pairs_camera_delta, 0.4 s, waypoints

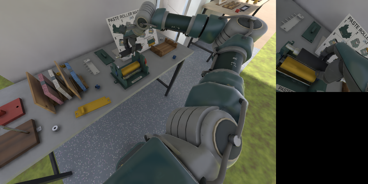R -46 -254 594, 1 55 84, -64 -64 43, 26, tips 15 26 124, 23 67 125, 6 67 125, -10 43 56, -22 42 51. Base. Head -39 57. Camera 547, 0 -55 -84

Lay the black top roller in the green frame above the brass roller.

position x=-19 y=+26 z=+3 rotation rx=-0.1 ry=-0.4 rz=+0.3 grip=-15 thumb thumb_x=+3 thumb_y=+21 thumb_z=-6 index index_x=-1 index_y=-11 index_z=-3 middle middle_x=-1 middle_y=-10 middle_z=-3 ring ring_x=+0 ring_y=+0 ring_z=+0 little little_x=+0 little_y=+0 little_z=+0 | base forward=+0 left=+0 turn_left=+0.0
